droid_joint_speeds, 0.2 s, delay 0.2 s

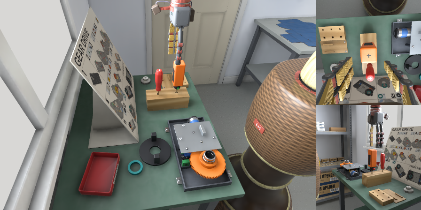R joints 29 9 28 100 1 43 154, 485 -250 255, 0 1 -100, 5 100 1, 72. Torso joints 258. Base. Camera 685 394 617, -15 -71 -69, -98 19 2

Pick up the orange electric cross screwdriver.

[-0.01, 0.28, 0.20, -0.07, -0.04, -0.41, 0.02, 0.46, 0.000, 0.000, 0.000, 0.00]
